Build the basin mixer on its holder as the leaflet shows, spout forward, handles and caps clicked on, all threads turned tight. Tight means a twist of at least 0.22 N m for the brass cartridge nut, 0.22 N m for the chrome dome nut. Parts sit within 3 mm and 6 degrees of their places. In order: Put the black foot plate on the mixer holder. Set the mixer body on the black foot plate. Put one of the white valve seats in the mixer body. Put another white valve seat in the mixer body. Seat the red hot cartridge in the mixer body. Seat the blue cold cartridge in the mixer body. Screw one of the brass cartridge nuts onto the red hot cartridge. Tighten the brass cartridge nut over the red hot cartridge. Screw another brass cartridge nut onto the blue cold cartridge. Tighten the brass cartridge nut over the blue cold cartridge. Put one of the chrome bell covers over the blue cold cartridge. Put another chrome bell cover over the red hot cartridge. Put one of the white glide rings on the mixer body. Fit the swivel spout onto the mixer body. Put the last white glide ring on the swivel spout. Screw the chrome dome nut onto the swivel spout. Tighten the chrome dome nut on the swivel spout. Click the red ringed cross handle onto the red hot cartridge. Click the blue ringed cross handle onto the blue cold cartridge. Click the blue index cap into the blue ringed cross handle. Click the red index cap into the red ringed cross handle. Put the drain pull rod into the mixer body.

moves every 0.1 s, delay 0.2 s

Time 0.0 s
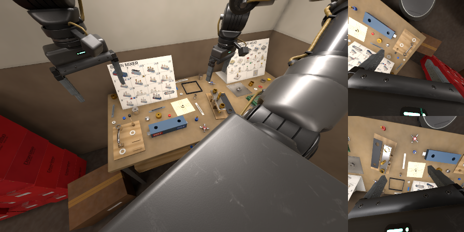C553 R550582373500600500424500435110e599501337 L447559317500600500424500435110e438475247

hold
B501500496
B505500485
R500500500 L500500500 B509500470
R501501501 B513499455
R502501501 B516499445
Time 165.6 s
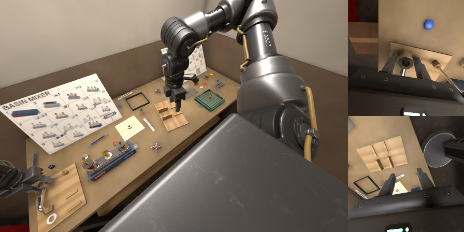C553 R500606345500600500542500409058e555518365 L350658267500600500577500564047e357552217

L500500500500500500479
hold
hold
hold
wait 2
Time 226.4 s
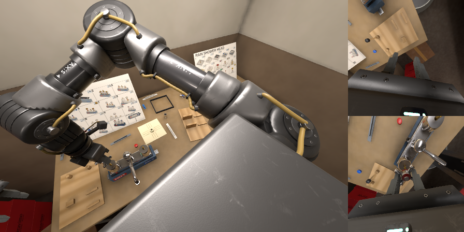C553 R431620283506600498596494474030e469526324 L387607247500600500476500403043e363511198

hold
R500500500
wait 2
R500509500499500498500
R500518500499501496500
R500521500
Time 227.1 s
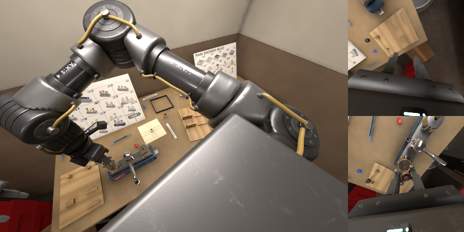C553 R431620283506600498596494474030e468526324 L387607247500600500476500403043e363511198

R500517500
R501512500
R501508500
R500505500
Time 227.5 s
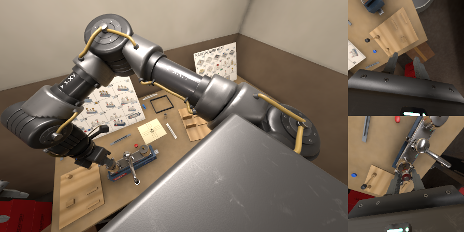C553 R431627283509600497596490473030e467532323 L387607247500600500476500403043e363511198

R500505500
hold
hold
hold
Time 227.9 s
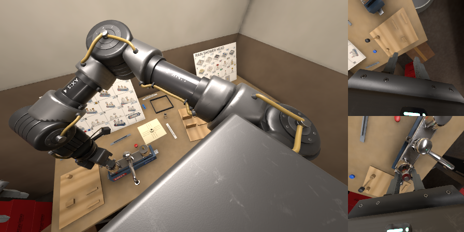C553 R431630283509600498596491473030e466534323 L387607247500600500476500403043e362511198

R500505500
R500510500
R500513500
R500512500
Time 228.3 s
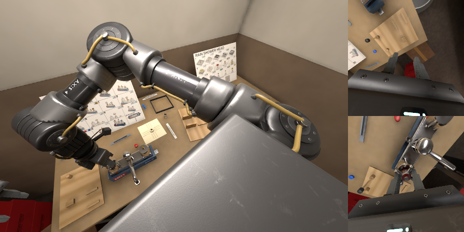C553 R431631283509600498596490473030e466535323 L387607247500600500476500403043e362511198

hold
R500512500
hold
hold
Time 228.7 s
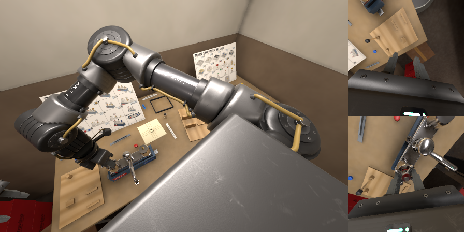C553 R431632284510599497596490473030e465536323 L387607248500600500476500403043e362511198

hold
R500509500
R500505500
R500502500
R500499500
R500498500
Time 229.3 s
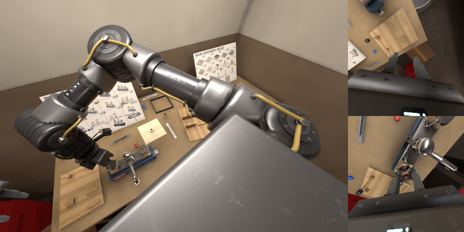C553 R431632284510599497596490473030e465536323 L387607247500600500476500403043e362511198

hold
hold
R500498500500500501510
hold
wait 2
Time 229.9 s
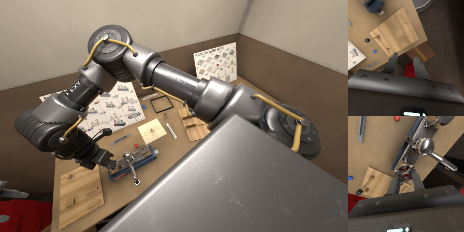C553 R432632283510599497596490473030e466536323 L387607247500600500476500403043e363511198

R500500500
hold
R500495500
R500486500e502487498
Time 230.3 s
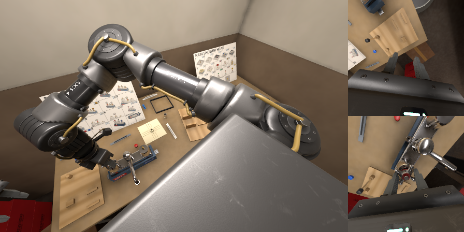C553 R431631284509600497596491473040e466536323 L387607247500600500476500403043e362511198

R502478502500501500500
R505474505500502500500
R511480516500507500508
R519493531500515500500
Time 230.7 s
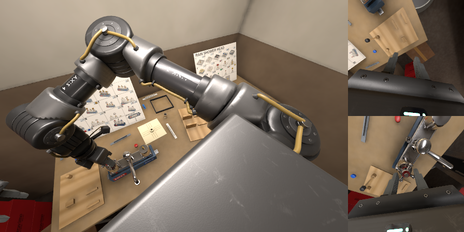C553 R431626284509600497596491473040e467531323 L387607247500600500476500403043e363511198

R526504541500520500500
R531508547500523500500
R532507549501524501500e540504543
R532507548501523501500
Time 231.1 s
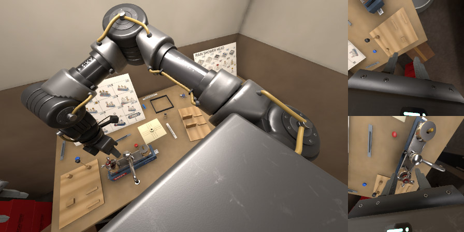C553 R438622294508600496590491457048e475529334 L387607248500600500476500403043e363511198

R531507547501523500500
R531508547500523500500
R530508549501524500500
R531508549501524500500e546505526
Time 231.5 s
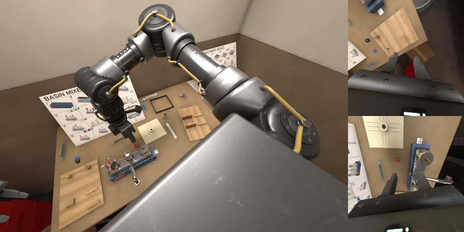C553 R450625314505600495571493430048e492532351 L387607247500600500476500403043e362511198

R532507549501523500500
R531506548501523501500
R531507548501523500500
R531508548501524500500
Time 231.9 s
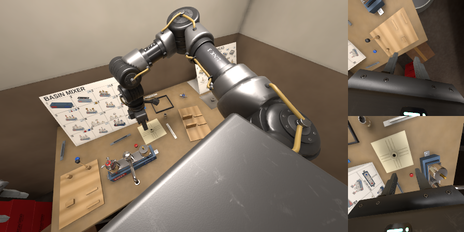C553 R463628334503600494544493410048e511534362 L387607247500600500476500403043e363511197

R531508548502523500500e541506510
R531507548502523500500e538504507
R531506549501523500500e536504505
R531507549501524500500
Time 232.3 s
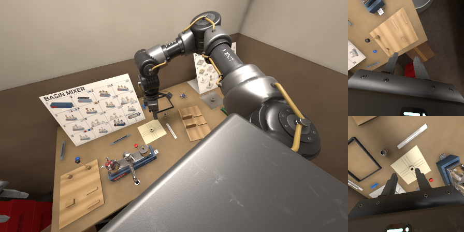C553 R475632353501600495512495401048e529538368 L387607247500600500476500403043e362511197

R531507549501524500500
R531508548502523499500
R531507549502524499500
R531507548502524499500
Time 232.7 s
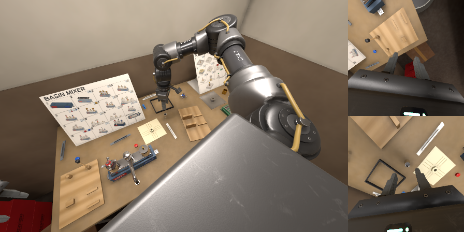C553 R488634373499600496479496402048e543540370 L387607247500600500476500403043e362511198

R531507548501523500500e515506500
R531507548501523500500e510506500
R531507548501523499500e505506501
R531508548501523499500e498509501
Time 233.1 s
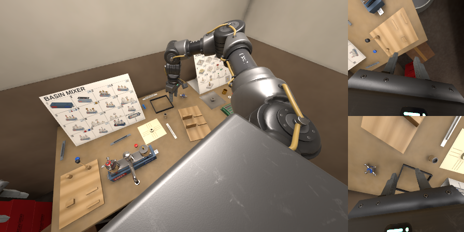C553 R500637393499600498448497415048e551544371 L387607247500600500476500403043e362511198

R529508546502522499500e493511501
R527508542502520499500e488512501
R520511531501515499500
R510516517501508499500
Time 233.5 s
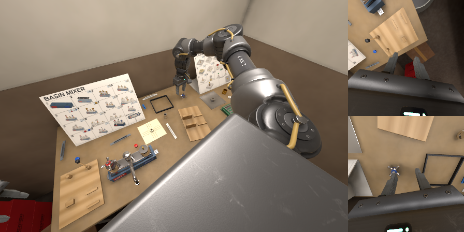C553 R513640412499600499424499435048e551547371 L387607247500600500476500403043e362511198

R503516505
R500509501501501500500
hold
R500499499500500500500
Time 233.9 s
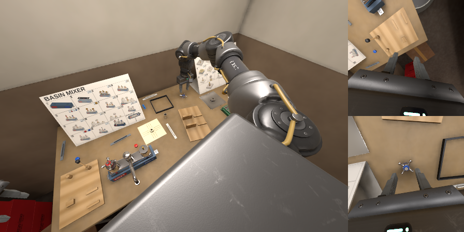C553 R518646421500600500415500447048e546553371 L387607247500600500476500403043e362511198

hold
R499501500
R499508501
R499517501
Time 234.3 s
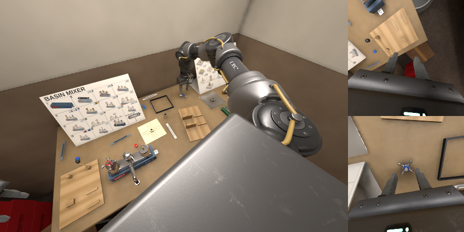C553 R518647421500600500415500447048e546553371 L387607247500600500476500403043e362511198

R499527501
R500532501
R500528500
R500518500
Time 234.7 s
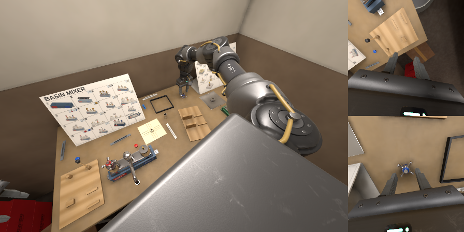C553 R518653421500600500415500447048e543558371 L387607247500600500476500403043e362511198

R499508500
hold
hold
hold
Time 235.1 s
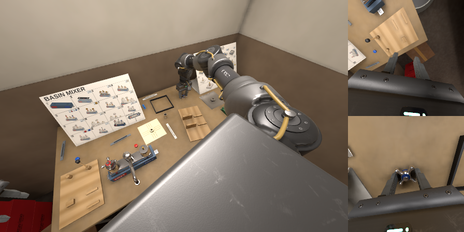C553 R518661421500600500415500447048e540564370 L387607247500600500476500403043e362511198

R500500500500500500475
hold
hold
hold
hold
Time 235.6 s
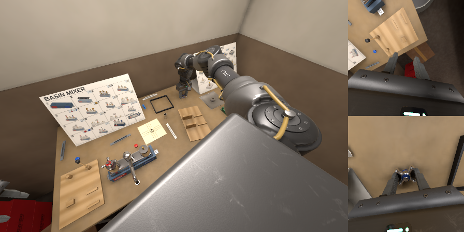C553 R518661421500600500415500447037e540564370 L387607247500600500476500403043e362511198

hold
R500498500500500500490 L500499500
R500490500 L499496502
R500478498500499500500 L498495507500498500490
R497463492500495500500 L494504517501495500500
